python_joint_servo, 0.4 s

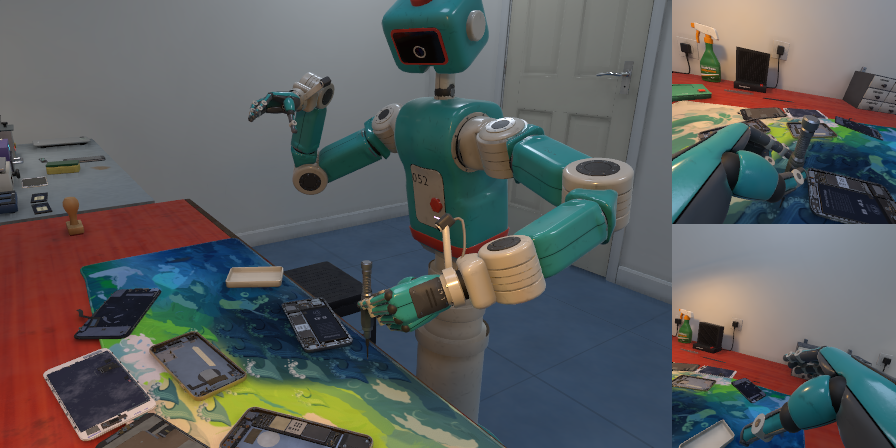R joints 54 38 5 140 56 -91 66, 355 -127 997, 45 66 -60, 88 -21 43, 63, tips 10 -8 81, 14 69 82, 3 70 83, -8 70 80, -19 69 68. L joints 75 78 -77 75 161 -35 -10, 438 292 836, 27 -86 -43, -95 -30 0, 6, tips 10 -19 82, 10 -39 83, 4 -30 43, -6 -28 38, -14 -27 35. Torso joints 207. Camera 745 728 1108, -49 -81 -31, -85 52 -1
right.servo_j([0.940, 0.660, 0.089, 2.447, 0.984, -1.588, 1.155])
right.gripper.move(0.063)
right.move_thumb(0.010, -0.008, 0.081)
right.move_index(0.014, 0.069, 0.082)
right.move_middle(0.003, 0.070, 0.083)
right.move_ring(-0.008, 0.070, 0.080)
right.move_little(-0.019, 0.069, 0.068)
left.servo_j([1.305, 1.356, -1.352, 1.310, 2.815, -0.609, -0.174])
left.gripper.move(0.006)
left.move_thumb(0.010, -0.019, 0.082)
left.move_index(0.010, -0.039, 0.083)
left.move_middle(0.004, -0.030, 0.043)
left.move_ring(-0.006, -0.028, 0.038)
left.move_little(-0.014, -0.027, 0.035)
torso.move(0.207)

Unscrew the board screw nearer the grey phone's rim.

right.servo_j([0.940, 0.660, 0.088, 2.446, 0.983, -1.588, 1.155])
left.servo_j([1.269, 1.338, -1.340, 1.277, 2.852, -0.629, -0.219])
left.gripper.move(0.000)
left.move_thumb(0.011, -0.029, 0.079)
left.move_index(0.012, -0.029, 0.080)
left.move_ring(-0.006, -0.028, 0.037)
